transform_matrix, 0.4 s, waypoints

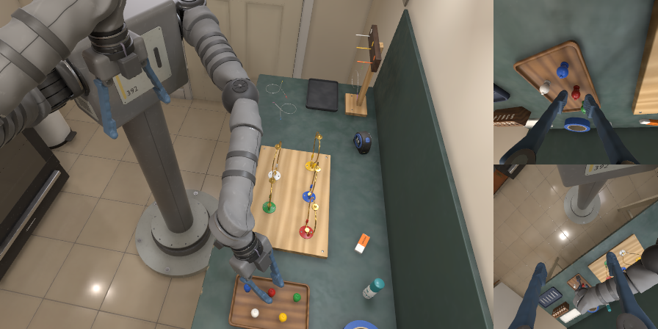R 306 -149 411, 0 0 -100, 0 100 0, 124. L 697 -155 45, 50 1 -87, -2 100 0, 35. Camera 795 -373 863, -39 47 -79, 76 64 0
right matrix: -1.000 0.001 -0.001 0.306 0.001 1.000 0.001 -0.149 0.001 0.001 -1.000 0.411; gripper: 0.124
left matrix: -0.867 -0.016 0.498 0.697 -0.013 1.000 0.008 -0.155 -0.498 0.001 -0.867 0.045; gripper: 0.035

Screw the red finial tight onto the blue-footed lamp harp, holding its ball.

right matrix: -1.000 0.001 -0.001 0.306 0.001 1.000 0.002 -0.149 0.001 0.002 -1.000 0.411
left matrix: -0.866 -0.015 0.500 0.699 -0.013 1.000 0.008 -0.155 -0.500 0.000 -0.866 0.035; gripper: 0.000
